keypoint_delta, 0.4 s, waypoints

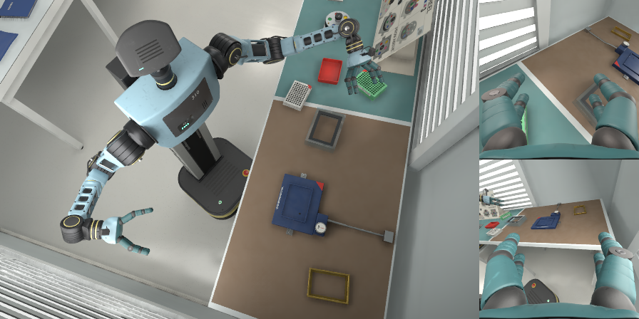R -421 968 141, 95 31 0, -6 20 -98, 112, tips 19 -66 131, 19 66 131, -19 66 131, -19 -66 131. L 358 1048 687, 30 56 -77, -88 -16 -45, 101, tips 19 59 131, 19 -58 131, -19 -58 131, -19 58 131. Base. Camera 1218, -11 93 36, 99 12 0

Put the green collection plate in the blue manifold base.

R500500500 L547545568551543522532507572t500500500i500500500m500500500r500500500 B500500500
